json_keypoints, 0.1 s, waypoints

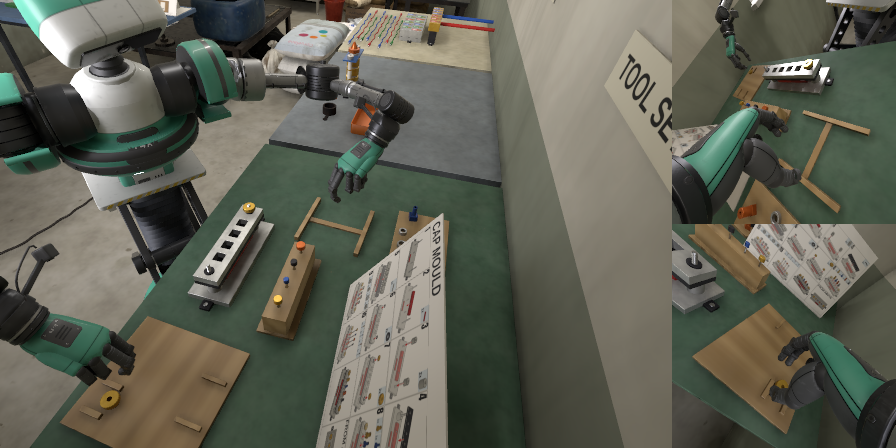R 521 -219 80, 0 1 -100, 71 71 1, 41, tips 15 19 124, 23 75 126, 6 75 125, -10 41 66, -21 39 60. L 436 366 134, -1 0 -100, 0 100 0, 63, tips 15 -8 125, 23 -85 126, 6 -86 126, -10 -40 66, -21 -39 59. Base. Camera 968 -104 702, -56 46 -70, 60 80 4
{"right": {"points": [521.0, -220.7, 199.8, 498.9, -240.8, 79.6, 542.5, -197.4, 80.0], "thumb": [15.1, 18.5, 124.4], "index": [23.5, 75.0, 125.6], "middle": [6.2, 74.9, 125.2], "ring": [-10.2, 40.7, 65.6], "little": [-21.0, 38.7, 59.8]}, "left": {"points": [437.0, 365.5, 254.4, 436.0, 407.4, 134.6, 435.8, 324.7, 134.2], "thumb": [15.1, -8.1, 124.6], "index": [23.3, -85.3, 125.9], "middle": [6.2, -86.3, 125.9], "ring": [-10.1, -39.9, 66.1], "little": [-21.1, -39.2, 59.3]}, "base": [0.0, 0.0, 0.000]}

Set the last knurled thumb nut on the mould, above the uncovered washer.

{"right": {"points": [542.4, -242.6, 185.4, 520.4, -263.6, 65.3, 564.8, -220.2, 65.6], "thumb": [15.0, 18.0, 124.6], "index": [23.5, 75.1, 125.6], "middle": [6.3, 75.5, 125.3], "little": [-21.4, 38.7, 59.9]}, "left": {"points": [436.2, 366.0, 255.8, 436.0, 407.9, 135.9, 435.5, 324.5, 135.8], "thumb": [15.0, -8.3, 124.6], "index": [24.3, -86.8, 125.8], "middle": [6.1, -86.1, 125.9], "ring": [-10.2, -40.1, 65.4], "little": [-20.7, -39.2, 59.4]}, "base": [-0.3, -0.6, -0.001]}
